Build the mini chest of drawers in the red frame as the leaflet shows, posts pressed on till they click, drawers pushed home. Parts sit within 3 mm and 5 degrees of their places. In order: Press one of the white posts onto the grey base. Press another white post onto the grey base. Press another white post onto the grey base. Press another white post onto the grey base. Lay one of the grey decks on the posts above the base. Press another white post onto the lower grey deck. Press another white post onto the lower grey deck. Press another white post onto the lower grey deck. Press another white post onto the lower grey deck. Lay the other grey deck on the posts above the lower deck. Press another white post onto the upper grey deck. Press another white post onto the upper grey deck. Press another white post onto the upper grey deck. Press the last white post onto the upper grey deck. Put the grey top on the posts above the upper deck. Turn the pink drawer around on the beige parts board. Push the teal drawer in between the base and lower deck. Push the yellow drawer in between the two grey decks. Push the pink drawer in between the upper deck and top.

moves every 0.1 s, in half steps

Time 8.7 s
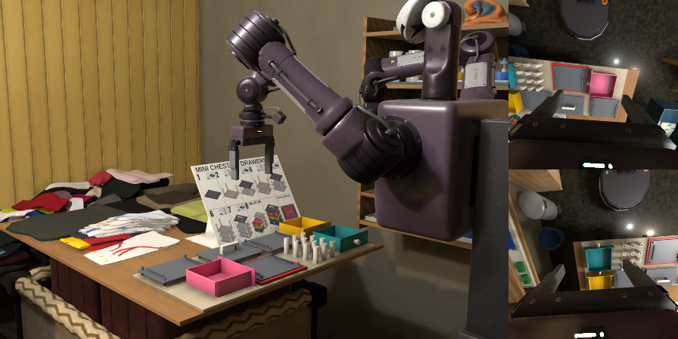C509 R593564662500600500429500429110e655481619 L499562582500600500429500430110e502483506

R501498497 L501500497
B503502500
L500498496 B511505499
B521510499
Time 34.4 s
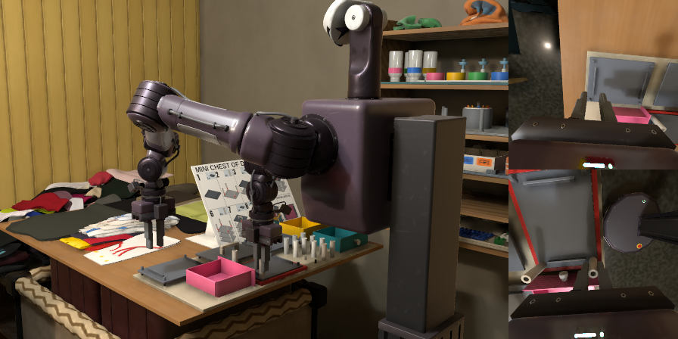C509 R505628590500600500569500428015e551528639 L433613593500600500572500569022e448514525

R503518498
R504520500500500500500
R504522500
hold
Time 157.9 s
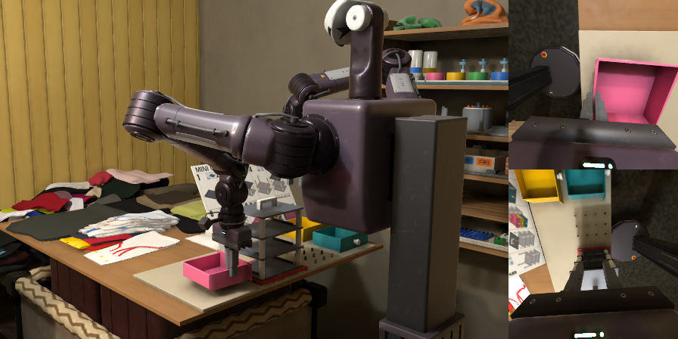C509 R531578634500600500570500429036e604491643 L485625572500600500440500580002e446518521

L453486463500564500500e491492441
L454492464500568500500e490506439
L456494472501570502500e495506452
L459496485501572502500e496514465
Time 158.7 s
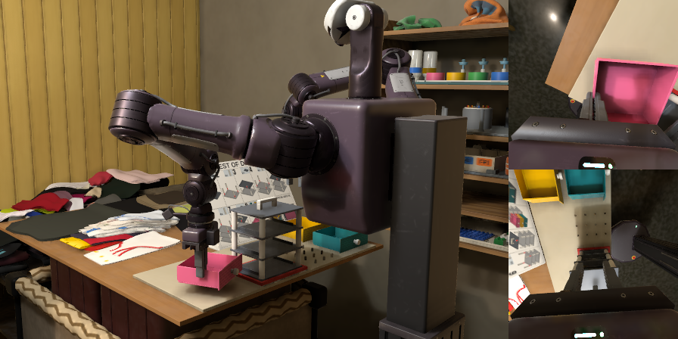C509 R531578634500600500570500429036e604491643 L466623565500600500542500591002e444519503

L478510513500560500500e499508514
L484514512501546502500e497516511
L491518508501526502500e498516513
L496520505500510500500e497518511
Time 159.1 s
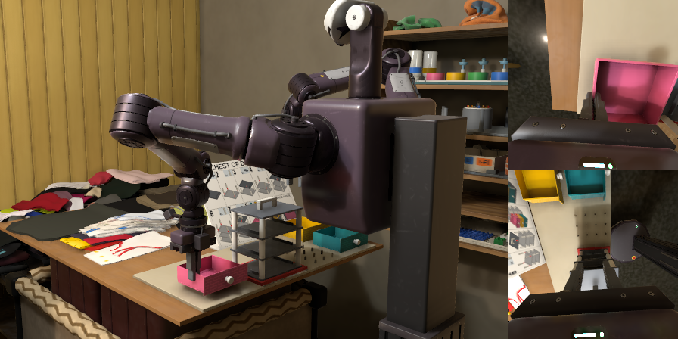C509 R531578634500600500570500429036e604491643 L462627568500600500571500571002e443521506

L500524500500504500500e496528505
L502518499e497526502
L502508496
L502500499
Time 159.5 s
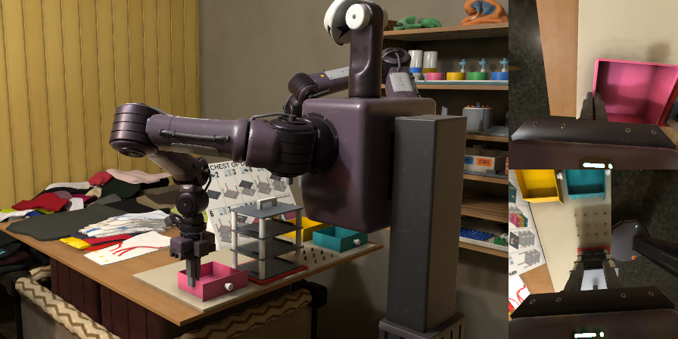C509 R531578634500600500570500429036e603491643 L462631568500600500572500569002e443525506

hold
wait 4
L503498501
hold
hold
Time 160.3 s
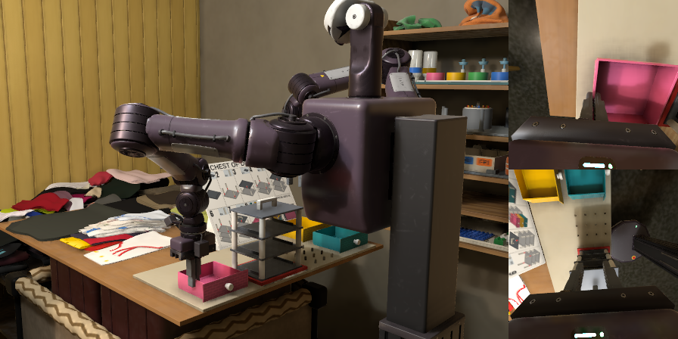C509 R531578634500600500570500429036e603491643 L462631568500600500572500569002e443525506

hold
L501500497500500500522
hold
hold
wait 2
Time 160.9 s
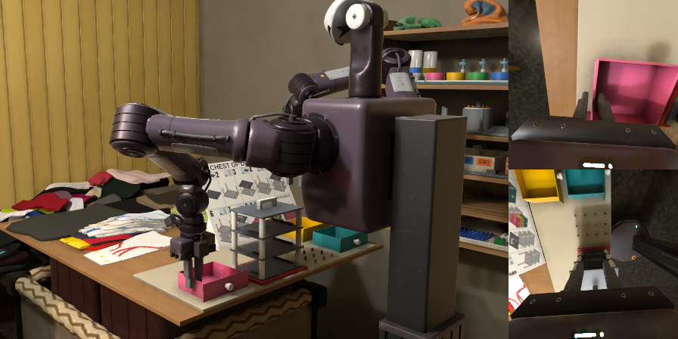C509 R531578634500600500570500429036e603491643 L462631568500600500572500569024e443525506

hold
L502488499
L502472499
L501452497500500500512
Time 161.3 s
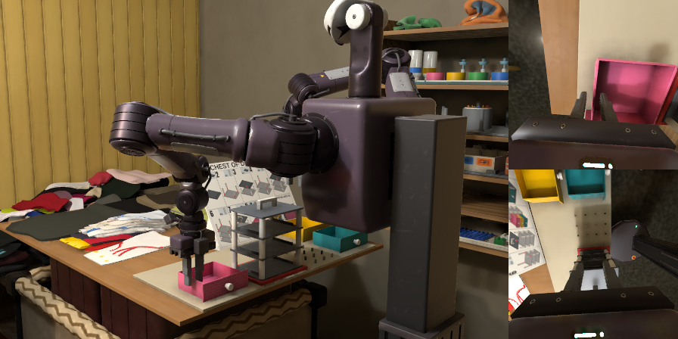C509 R531578634500600500570499429036e603491643 L462628568500600500572500569024e443524505

L500434493
L497432490
L493448488
L495470491
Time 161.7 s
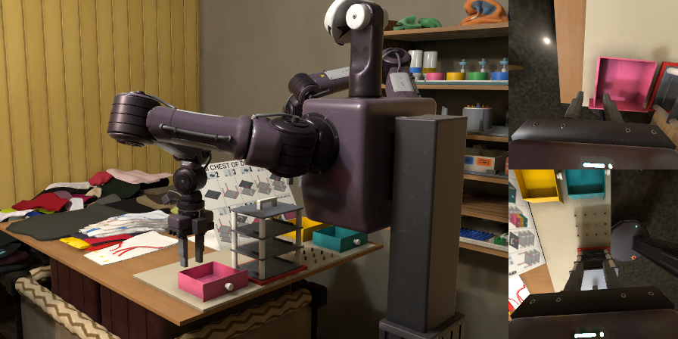C509 R531578634500600500570500429036e603491643 L461615566500600500572500569036e444519499

L500488496
hold
hold
hold
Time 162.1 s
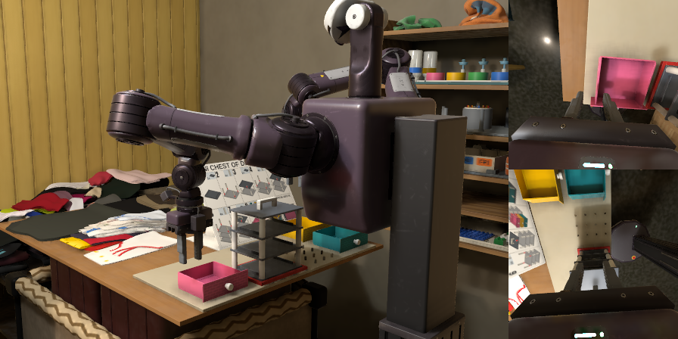C509 R531578634500600500570499429036e603491643 L460613566500600500572500569036e444519499

B497500500
B489499500
B478499500
B467498500
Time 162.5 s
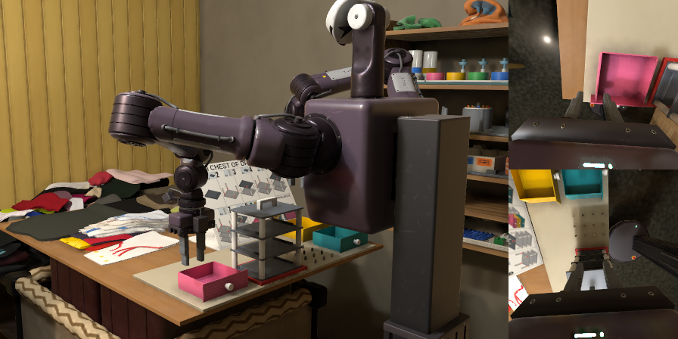C509 R534579632501600499570499429036e607491639 L463614563501600499572500569036e447519495

L508494493 B456497500
B448497500
B442497500
B439496500
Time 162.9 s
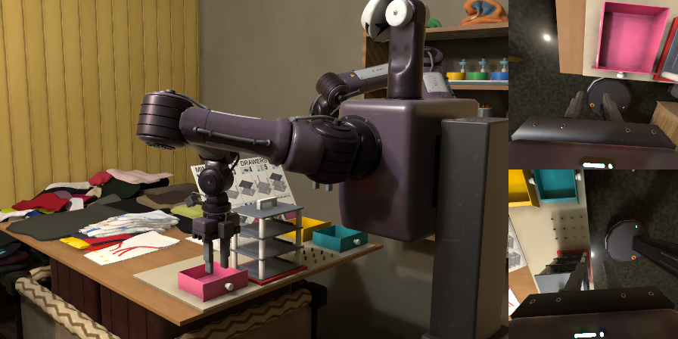C509 R549578618500600500570500429036e624491624 L478613549500600500572500569036e464519480

B437496500
B438496500
B441497500
B446497501
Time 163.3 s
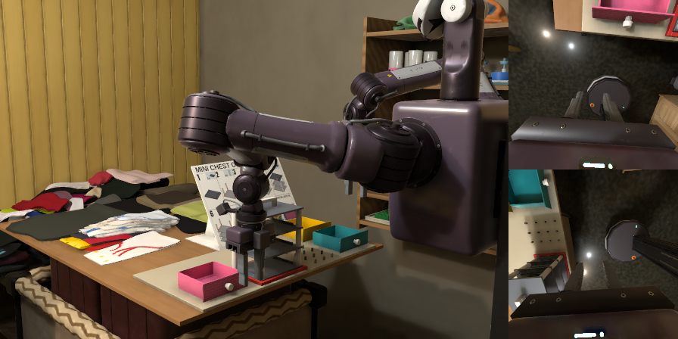C509 R572578597500600500570500429036e644491606 L501613528500600500572500569036e484519462

B453497500
B462497500
B472498500
B482499500
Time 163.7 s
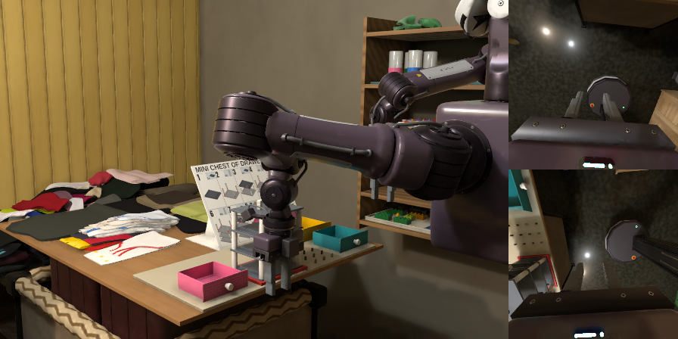C509 R585578585500600500570500429036e656491594 L514613516500600500572500569036e497519450

hold
hold
R499502503502498499500 B500500500
R505510516507490500500
